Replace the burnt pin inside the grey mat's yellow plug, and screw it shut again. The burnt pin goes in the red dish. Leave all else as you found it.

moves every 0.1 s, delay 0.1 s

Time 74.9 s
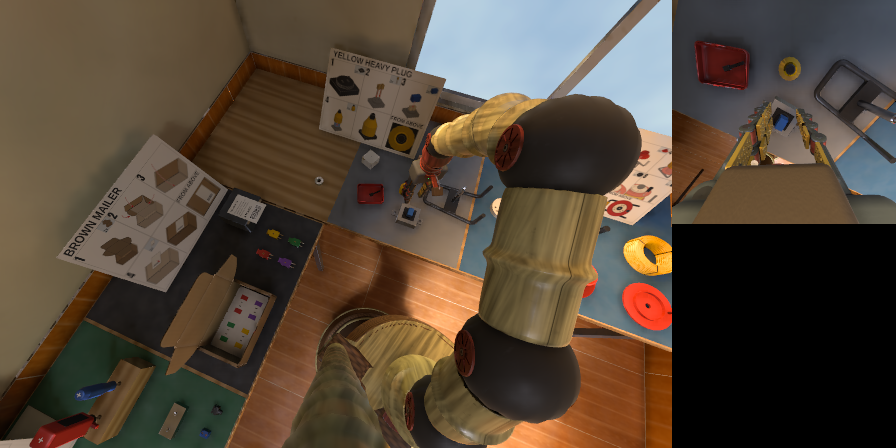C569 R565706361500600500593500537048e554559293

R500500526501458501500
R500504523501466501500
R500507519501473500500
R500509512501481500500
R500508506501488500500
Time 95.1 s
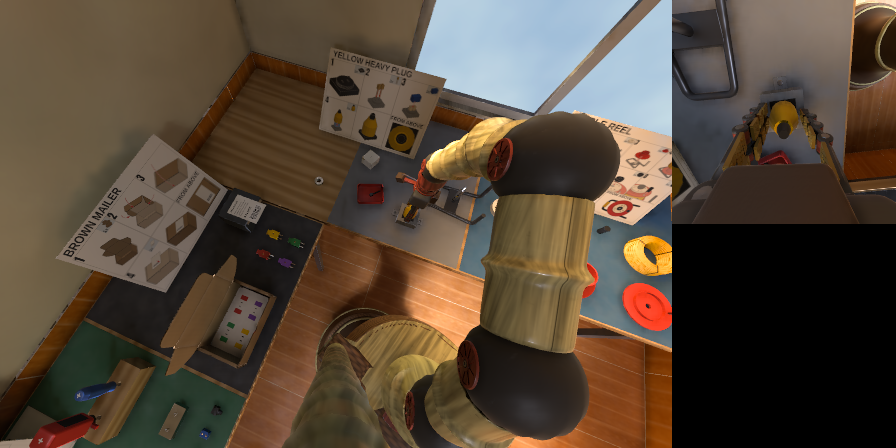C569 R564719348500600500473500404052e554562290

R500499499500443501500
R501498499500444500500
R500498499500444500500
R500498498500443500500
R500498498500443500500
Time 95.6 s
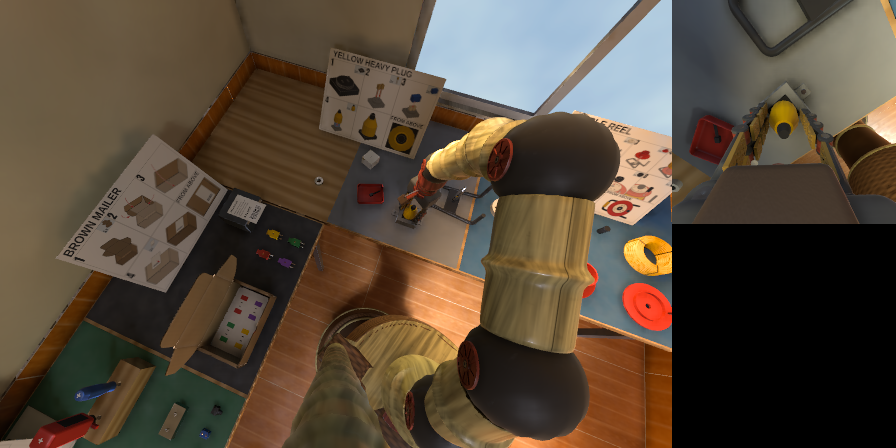C569 R564719348500600500567500426052e554562290

R500498499500443500500
R500498499500443501500
R500499499500443501500
R501499499500444500500
R500498499501444500500
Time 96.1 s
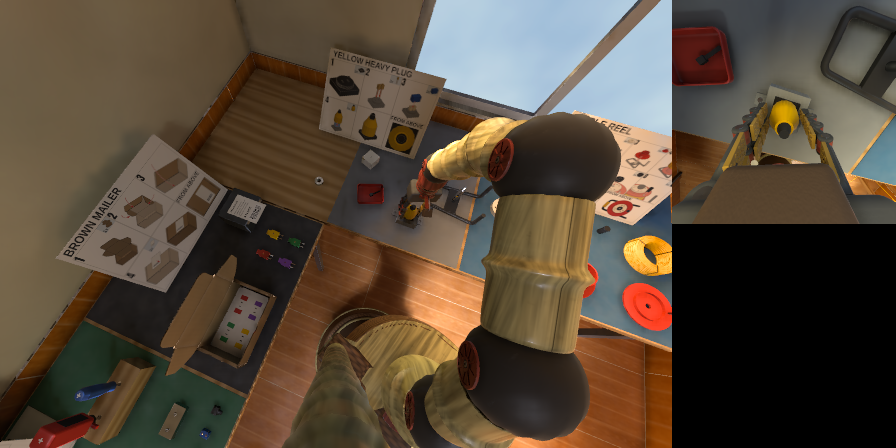C569 R564719348500600500599500517052e555562291

R500498498501443500500
R500498498500443500500
R500499498500443500500
R500498499500443500500
R500498499500443500500
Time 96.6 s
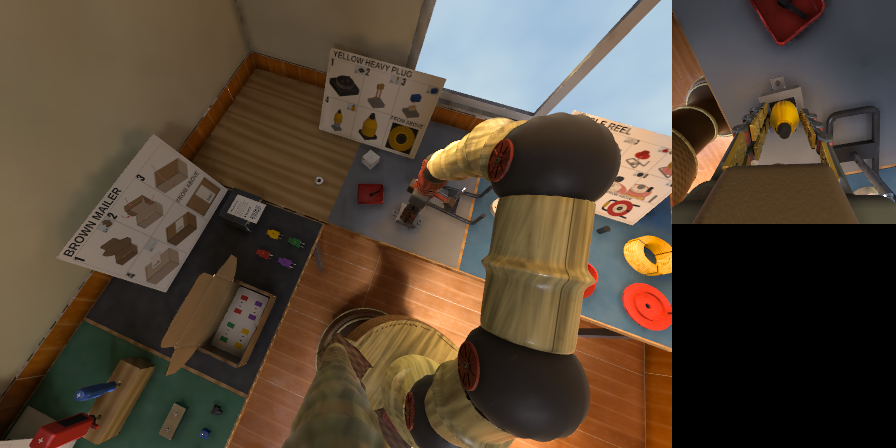C569 R565719348500600500538500593052e555562290

R500498499500444500500
R500499499500444500500
R500498499500445500460
R500498499500454500460
R500498499500466501460
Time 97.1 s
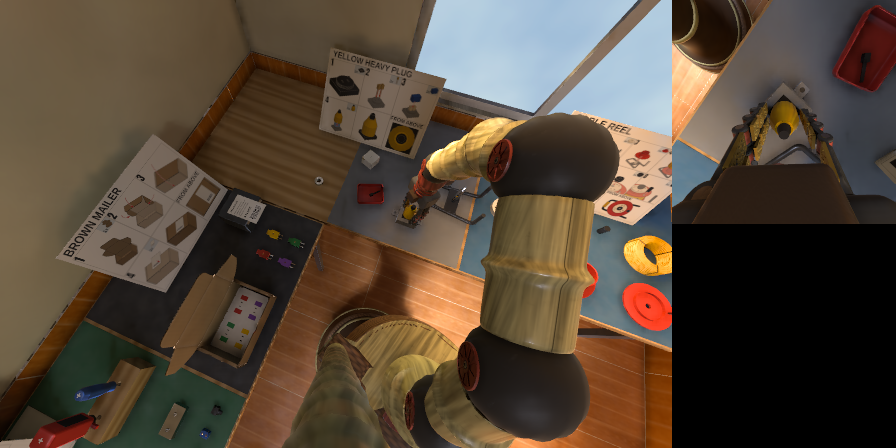C569 R564719348500600500447501585052e554562290

R500498498500482501500
R500498498501494500460
R500498498501499500460
R500498499500500500490
R500498499500500500490
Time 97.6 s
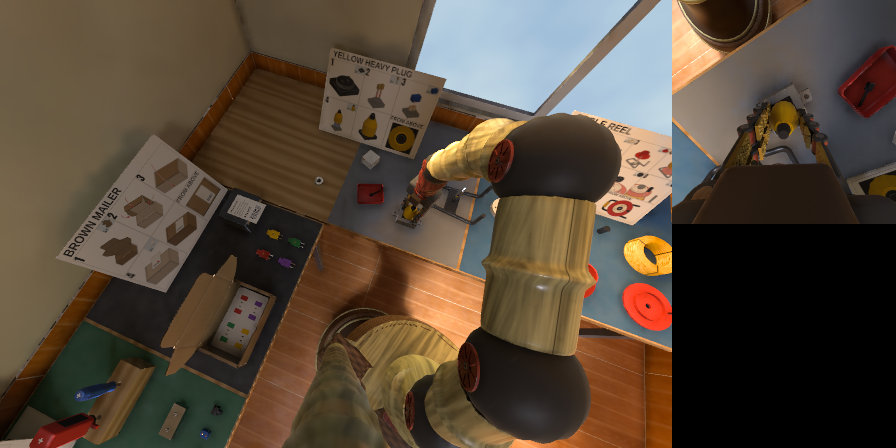C569 R564719348500600500433500575042e555562290

R500498499500500500490
hold
hold
R500498499500512500500
R500498499500525500500
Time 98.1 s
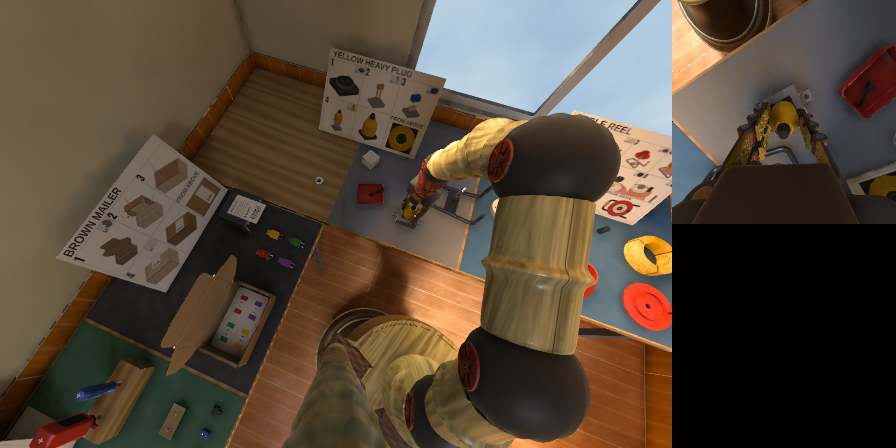C569 R564719348500600500438500578042e555562290

R500499498500540500500
R500499498500550500500
R500498498500556500500
R500498498500558500500
R500499498500558500500
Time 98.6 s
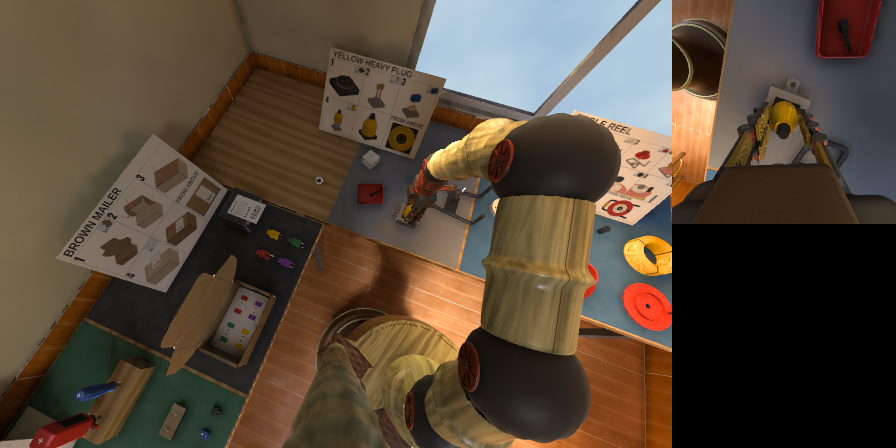C569 R564719348500600500519500598042e555562290

R500499498500558500500
R500499498499557500500
R500498498499557500500
R500498498499558500500
R500498498500558500500
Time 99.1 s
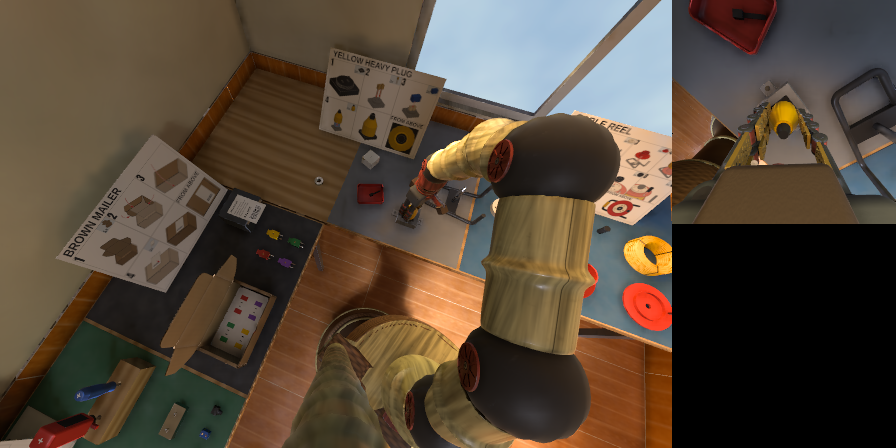C569 R564719348500600500594500535042e554562290

R500498498500558500500
R500498498500558500500
R500498498500558500500
R500498498500557500500
R500498498500557500500
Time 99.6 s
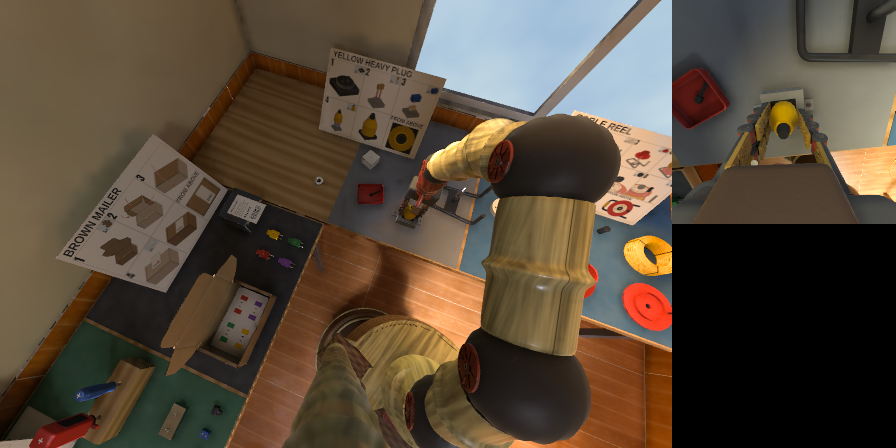C569 R565719348500600500579500438042e554562290

R500498498500558500500
R500498498500558500500
R500498499500556500500
R500498499500546500500
R500498499500536500500
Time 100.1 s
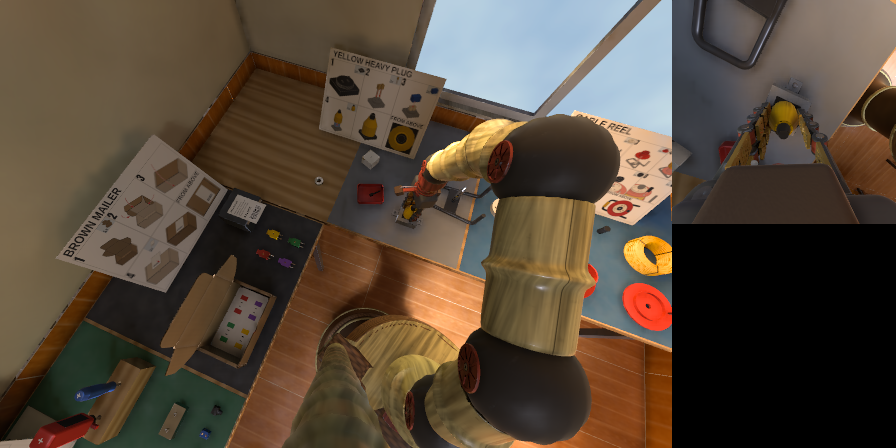C569 R565720348500600500494500400042e554563290

R500498499500530500500
R500498499500529500500
R500498499500528500500
R500498499500528500500
R500498498500529500500
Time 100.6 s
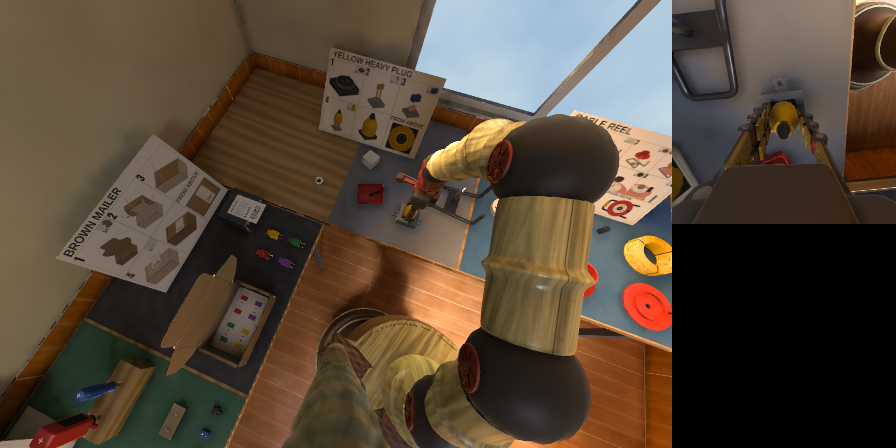C569 R565720348500600500445500416042e554563290

R500498498500529500500
R500498498500529500500
R500498499500528500500
R500498499500522500500
R500498498500498500500
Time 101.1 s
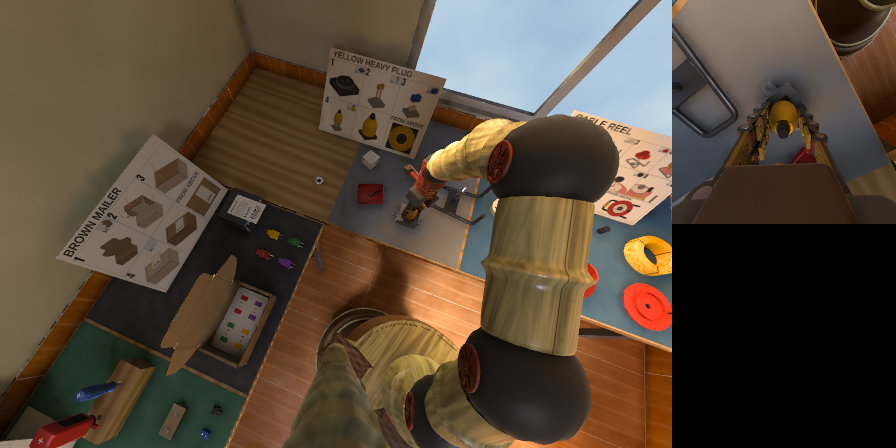C569 R564720348500600500414500449042e555563290

hold
hold
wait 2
R500498499500500500500
hold
hold
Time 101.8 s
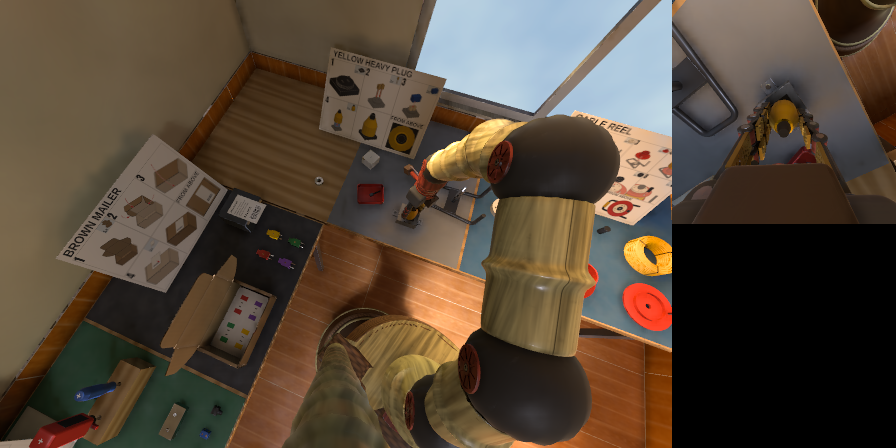C569 R564720348500600500417500444042e555563290

hold
R500498499500499500524
hold
hold
hold
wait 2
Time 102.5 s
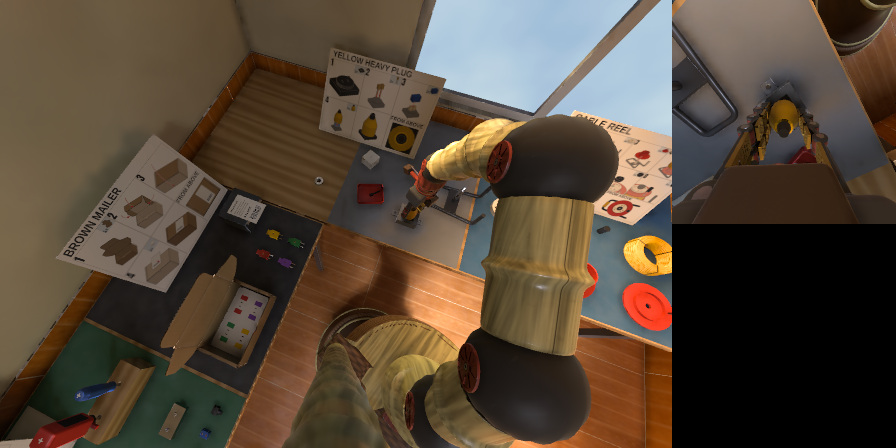C569 R564720348500600500418500443046e554563290

hold
hold
hold
hold
R501492498
R501484497
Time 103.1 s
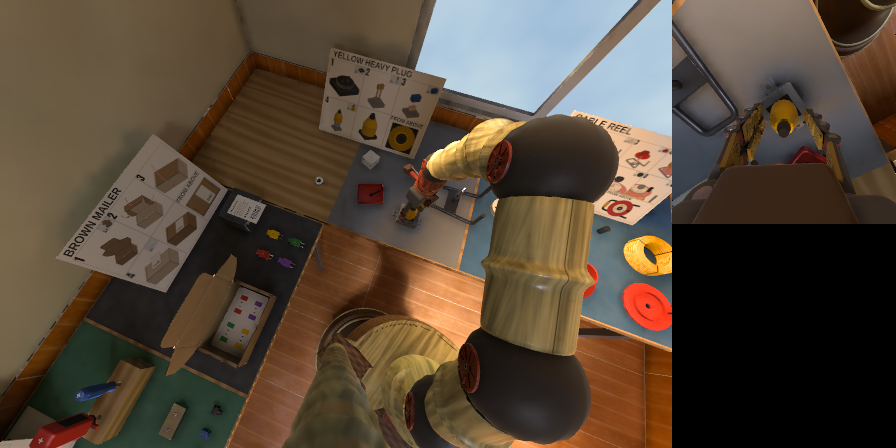C569 R564719348500600500418500443066e554562290

R501473498500499500500
R500467498500497499500
R499462497503488499500
R499461495507476498500
R499461492511464495500
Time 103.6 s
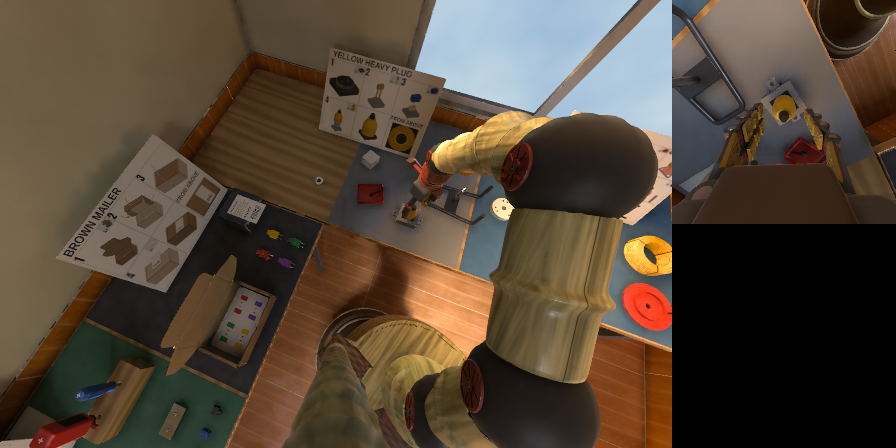C569 R564705347501600504425503434066e552551278

R499464488513457492500
R498469486513457490500
R498474487511462490500
R498478488508469491500
R498481489506476492500
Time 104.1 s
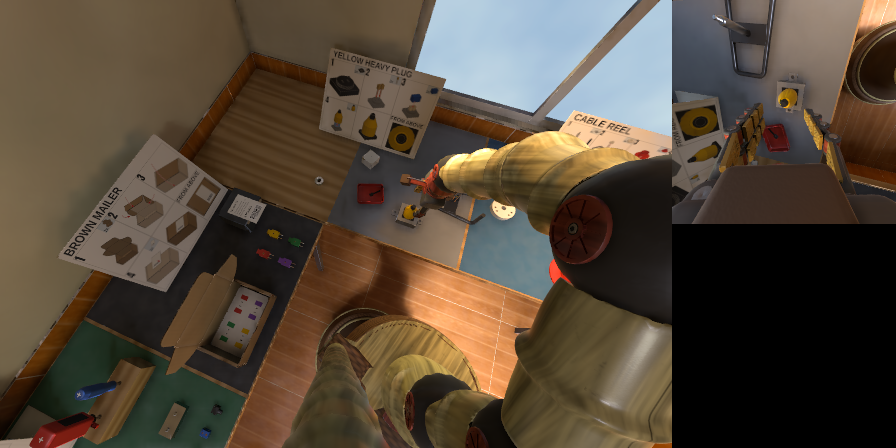C569 R563689343506596527487528405066e549539259

R499485490504484494500
R499489492502490496500
R499493495501495498500
hold
hold
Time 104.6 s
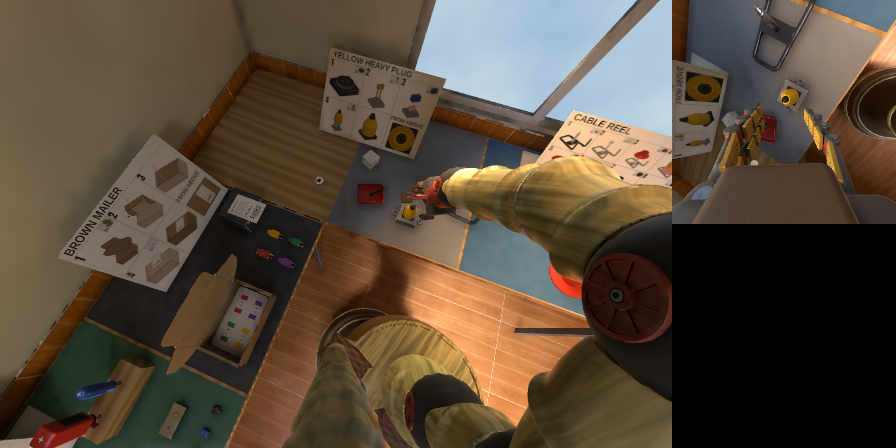C569 R563684340507594534511533406066e548537252

hold
hold
hold
hold
hold
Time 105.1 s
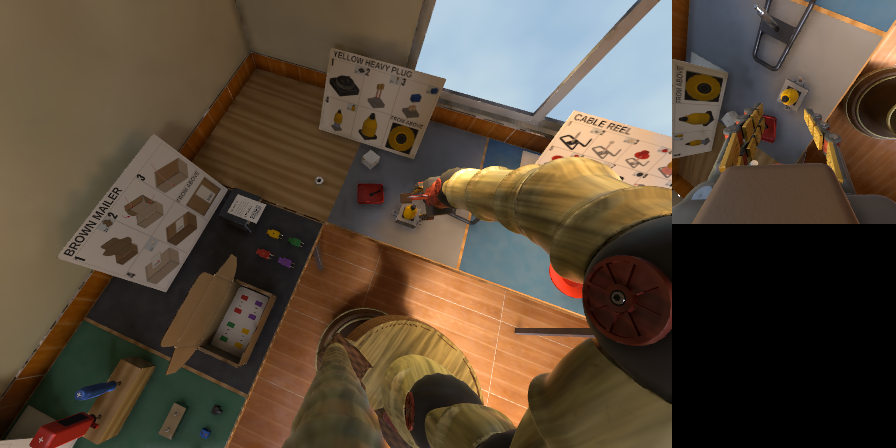C569 R563684339507594533510533406066e548537252

hold
hold
hold
hold
hold
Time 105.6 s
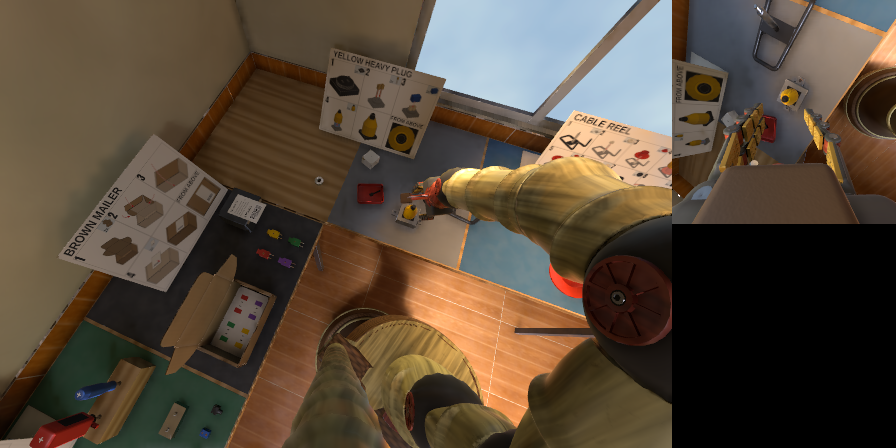C569 R563684339507594533510533406066e548537252

done
